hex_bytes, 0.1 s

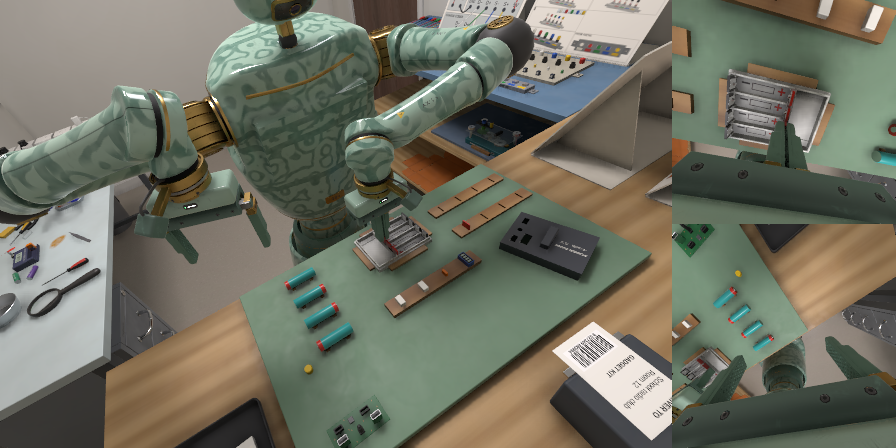R -240 334 337, -1 100 1, -99 0 -12, 110. L -1 485 463, 0 100 -1, -88 0 -48, 2. Base. Camera 533, -14 68 72, 98 20 0

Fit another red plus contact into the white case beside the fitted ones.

800800800800800800000800800800800800800FFF800800800
